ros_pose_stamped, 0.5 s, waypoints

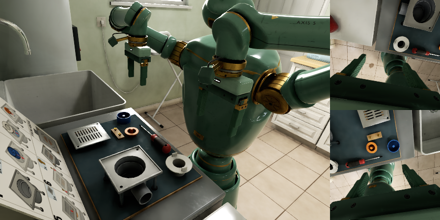R 383 -155 218, 0 0 -100, -3 -100 0, 83. L 383 229 241, 0 0 -100, -3 -100 0, 93. Base. Camera 754 494 499, -55 -68 -48, -81 59 8
right_pose: {position: {x: 0.3827, y: -0.1548, z: 0.2175}, orientation: {x: -1.000, y: 0.013, z: -0.001, w: 0.000}}
right_gripper: {position: 0.0835}
left_pose: {position: {x: 0.3833, y: 0.2292, z: 0.2413}, orientation: {x: 1.000, y: -0.013, z: -0.001, w: 0.001}}
left_gripper: {position: 0.0926}
base: {forward: 0.0000, left: 0.0000, turn_left: 0.000}

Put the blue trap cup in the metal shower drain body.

right_pose: {position: {x: 0.4052, y: -0.1876, z: 0.1575}, orientation: {x: -0.932, y: 0.361, z: -0.002, w: -0.002}}
right_gripper: {position: 0.0172}
left_pose: {position: {x: 0.4011, y: 0.2462, z: 0.1692}, orientation: {x: 0.925, y: -0.380, z: 0.001, w: -0.004}}
left_gripper: {position: 0.0012}
